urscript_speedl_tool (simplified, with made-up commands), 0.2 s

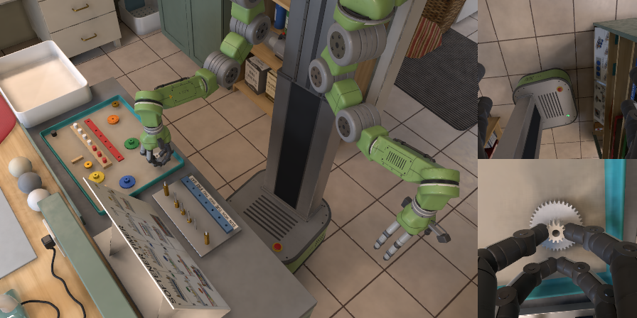R -237 1108 904, 0 100 1, 85 0 53, 10, tips 18 -14 146, 18 12 146, -18 4 146, -18 -6 146. L 467 1010 562, 0 100 0, -86 0 -51, 126, tips 18 74 147, 18 -74 147, -18 -74 147, -18 74 147. Base. Camera 1135, 2 77 63, 100 -2 0

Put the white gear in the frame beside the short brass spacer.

right: speedl(in_tool([-0.004, 0.001, -0.074, 0.00, 0.00, 0.00]), a=5)
right: rq_move(255)
right: set_thumb([0.000, 0.000, 0.000])
right: set_index([0.000, 0.000, 0.000])
right: set_middle([0.000, 0.000, 0.000])
right: set_ring([0.000, 0.000, 0.000])
left: speedl(in_tool([0.000, 0.000, 0.000, 0.00, 0.00, 0.00]), a=5)
left: rq_move(0)
left: set_thumb([0.000, 0.000, 0.000])
left: set_index([0.000, 0.000, 0.000])
left: set_middle([0.000, 0.000, 0.000])
left: set_ring([0.000, 0.000, 0.000])
set_base([0.000, 0.000, 0.00])
